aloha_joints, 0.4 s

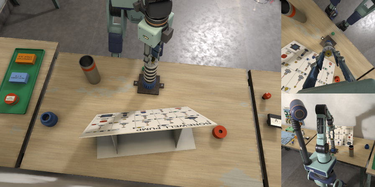R joints -6 14 10 120 -3 47 138, 411 101 228, -1 0 -100, -86 51 0, 37. Torso joints 367. Base. Camera 798 93 784, -40 -3 -92, -10 99 1
[-0.109, 0.239, 0.168, 2.091, -0.052, 0.821, 2.416, 0.27, 0.367, 0.000, 0.000, 0.000]

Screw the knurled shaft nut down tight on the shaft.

[-0.024, 0.240, 0.267, 2.095, -0.090, 0.820, 1.739, 0.27, 0.367, 0.000, 0.000, 0.000]
